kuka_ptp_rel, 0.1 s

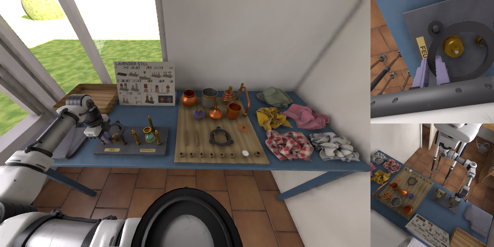R joints -94 90 88 94 -91 -93 90, 607 399 91, 0 0 -100, 100 1 0, 14. Torso joints 574. Base. Camera 249 2 605, 68 2 -74, 3 -100 0

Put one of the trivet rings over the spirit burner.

PTP_REL {A1 0.02, A2 -0.04, A3 0.06, A4 0.00, A5 0.10, A6 0.04, A7 0.00}
GRIP(28.4)
